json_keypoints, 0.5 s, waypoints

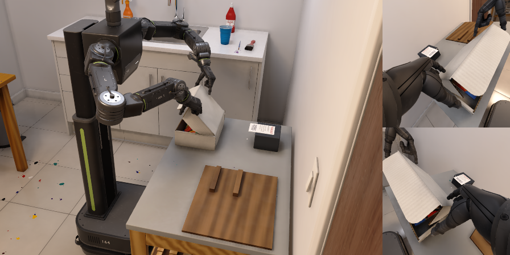R 428 -110 997, -22 31 -92, 89 46 -6, 54, tips 13 -6 105, 13 85 105, 5 37 62, -8 34 55, -18 33 49. L 431 131 998, -23 -30 -92, -87 49 6, 53, tips 12 6 104, 13 -83 105, 5 -37 62, -8 -34 55, -18 -33 49. Base. Camera 735 -1486 1763, -19 84 -51, 97 23 2
{"right": {"points": [454.5, -147.8, 1108.1, 395.5, -126.9, 999.3, 460.8, -93.2, 995.3], "thumb": [12.8, -5.6, 104.6], "index": [12.9, 84.5, 105.0], "middle": [5.3, 36.6, 61.9], "ring": [-8.0, 33.8, 55.3], "little": [-18.3, 33.2, 49.2]}, "left": {"points": [459.3, 167.6, 1108.8, 399.4, 149.3, 1000.1, 462.9, 113.3, 995.8], "thumb": [12.5, 5.7, 104.4], "index": [12.6, -83.2, 105.1], "middle": [5.3, -36.7, 61.8], "ring": [-7.9, -33.9, 54.8], "little": [-17.6, -32.9, 49.4]}, "base": [0.0, 0.0, 0.000]}

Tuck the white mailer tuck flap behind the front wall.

{"right": {"points": [455.2, -141.4, 1114.8, 393.4, -126.9, 1006.5, 458.2, -93.6, 998.8], "thumb": [12.8, -5.5, 104.6], "index": [12.9, 84.3, 105.1], "middle": [5.4, 36.7, 61.6], "ring": [-8.0, 33.8, 55.4], "little": [-17.7, 33.2, 49.6]}, "left": {"points": [467.1, 171.8, 1125.3, 406.2, 159.1, 1016.4, 469.6, 123.5, 1009.6], "thumb": [12.6, 5.1, 104.3], "index": [12.6, -83.4, 105.0], "middle": [5.3, -36.7, 61.6], "ring": [-7.9, -33.9, 55.8], "little": [-17.3, -33.0, 49.5]}, "base": [0.1, 0.2, 0.000]}
